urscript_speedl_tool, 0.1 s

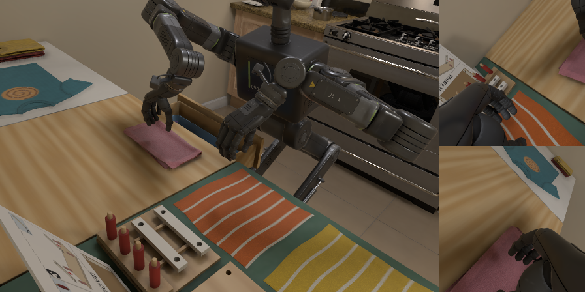R -134 502 883, 8 99 -6, -82 10 56, 55, tips 15 12 124, 21 82 125, 4 82 125, -12 82 121, -27 84 109. L 80 456 707, 0 100 0, 91 0 42, 37, tips 15 -21 124, 21 -73 125, 4 -72 125, -12 -73 122, -27 -75 109. Base. Camera 739, 5 54 84, 100 -9 0

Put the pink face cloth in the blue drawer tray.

speedl(in_tool([-0.011, 0.011, 0.070, -0.14, 0.02, 0.35]), a=5) # right
rq_move(108) # right
set_thumb([0.000, 0.000, 0.000]) # right
set_index([0.000, 0.000, 0.000]) # right
set_middle([0.000, 0.000, 0.000]) # right
set_ring([0.000, 0.000, 0.000]) # right
set_little([0.000, 0.000, 0.000]) # right
speedl(in_tool([0.000, 0.000, 0.000, 0.00, 0.00, 0.00]), a=5) # left
rq_move(158) # left
set_thumb([0.000, 0.000, 0.000]) # left
set_index([0.000, 0.000, 0.000]) # left
set_middle([0.000, 0.000, 0.000]) # left
set_ring([0.000, 0.000, 0.000]) # left
set_little([0.000, 0.000, 0.000]) # left
set_base([0.000, 0.000, 0.00])
